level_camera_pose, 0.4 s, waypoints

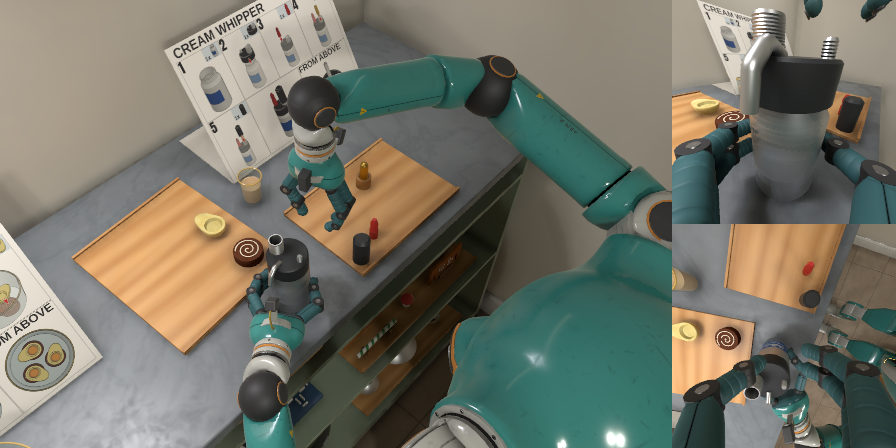R -35 777 646, -1 100 0, 91 1 -42, 37, tips 0 -28 145, 12 26 147, -12 26 146. L -90 908 597, 10 19 98, 99 0 -10, 65, tips 0 44 145, 12 -38 147, -12 -38 146. Base. Camera 963, 0 78 63, 100 1 0
R491694411499600500591501458037t500500500i500500500m500500500 L477727399510519598599500490065t500500500i500500500m500500500 B500500500

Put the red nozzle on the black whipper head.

R503698421500600501590500544022t500507500i500494500m500494500 L477727399510519598599500490050t500472495i500522496m500523495
